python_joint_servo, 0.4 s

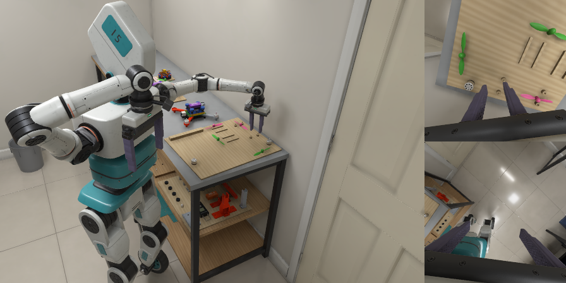R joints 155 42 -113 106 -39 101 -121, 318 -194 403, 0 0 -100, 0 -100 0, 128. L joints 35 80 -30 73 -107 90 -106, 390 665 80, 1 14 -99, -100 5 0, 41. Torso joints 396. Base. Camera 881 -875 1020, -37 75 -54, 89 46 3
right.servo_j([2.711, 0.742, -1.970, 1.854, -0.689, 1.771, -2.109])
right.gripper.move(0.128)
left.servo_j([0.603, 1.402, -0.529, 1.267, -1.864, 1.569, -1.843])
left.gripper.move(0.041)
torso.move(0.396)
base.move(0.000, 0.000, 0.000)

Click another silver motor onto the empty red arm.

left.servo_j([0.815, 1.209, -0.574, 1.098, -2.048, 1.593, -2.205])
